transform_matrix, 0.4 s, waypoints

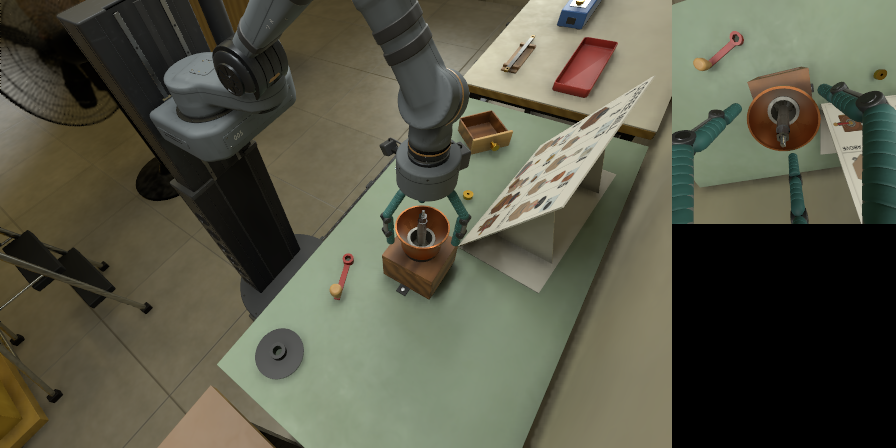R 565 50 160, 0 0 -100, -50 86 0, 124. Base. Camera 754 -335 759, -46 40 -80, 78 61 -15
matrix: -0.865 -0.502 -0.001 0.565 -0.502 0.865 -0.005 0.050 0.003 -0.004 -1.000 0.160; gripper: 0.124
base: 0.000 0.000 0.000

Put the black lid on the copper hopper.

matrix: -0.864 -0.503 -0.009 0.555 -0.503 0.864 -0.004 0.026 0.009 0.001 -1.000 0.215
